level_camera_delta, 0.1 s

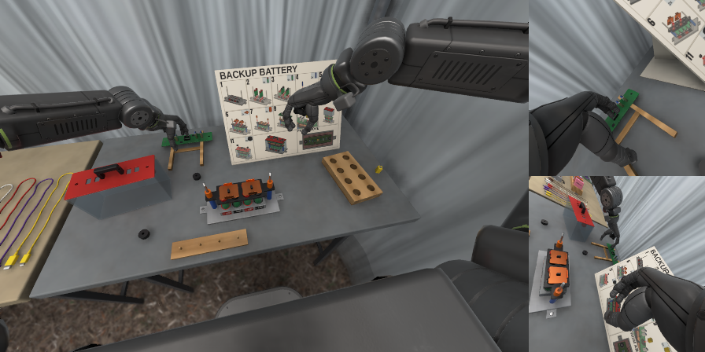R 82 282 359, -1 100 0, -83 -1 56, 21, tips 13 23 104, 20 56 105, 5 57 105, -8 34 55, -18 33 50. L -281 412 464, 0 100 -1, -10 -1 -99, 64, tips 12 -1 104, 20 -78 106, 5 -78 105, -9 -34 56, -18 -33 50. Base. Camera 508, 0 80 61, 100 0 0

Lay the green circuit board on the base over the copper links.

R500500500500500500499t500500500i500499500m500499500r500500499l499501500 L484522562502478500500t500500500i500500500m500500500r500500500l500500500
